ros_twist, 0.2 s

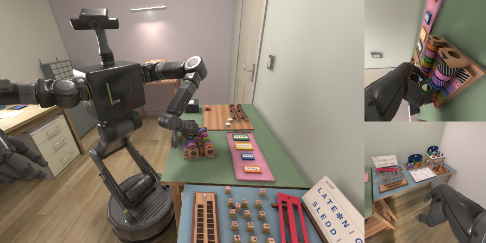R 379 -414 284, 12 45 -88, 97 -26 0, 21, tips 15 21 125, 15 72 125, 6 43 75, -10 40 66, -21 39 60. L 374 173 65, -45 46 -76, -71 -70 0, 24, tips 14 -20 124, 16 -72 126, 6 -45 62, -10 -43 56, -22 -42 50. Base. Camera 847 -412 547, -59 66 -46, 76 64 -6

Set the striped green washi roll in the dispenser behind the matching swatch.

right_twist: {linear: {x: 0.000, y: 0.000, z: 0.000}, angular: {x: 0.00, y: 0.00, z: 0.00}}
right_gripper: {position: 0.021}
right_thumb: {thumb_x: 0.000, thumb_y: 0.000, thumb_z: 0.000}
right_index: {index_x: 0.000, index_y: 0.000, index_z: 0.000}
right_middle: {middle_x: 0.000, middle_y: 0.000, middle_z: 0.000}
right_ring: {ring_x: 0.000, ring_y: 0.000, ring_z: 0.000}
right_little: {little_x: 0.000, little_y: 0.000, little_z: 0.000}
left_twist: {linear: {x: 0.007, y: -0.005, z: -0.058}, angular: {x: 0.00, y: 0.00, z: 0.00}}
left_gripper: {position: 0.008}
left_thumb: {thumb_x: 0.000, thumb_y: 0.000, thumb_z: 0.000}
left_index: {index_x: 0.000, index_y: 0.000, index_z: 0.000}
left_middle: {middle_x: 0.000, middle_y: 0.000, middle_z: 0.000}
left_ring: {ring_x: 0.000, ring_y: 0.000, ring_z: 0.000}
left_little: {little_x: 0.000, little_y: 0.000, little_z: 0.000}
cmd_vel: {linear: {x: 0.000, y: 0.000}, angular: {z: 0.00}}
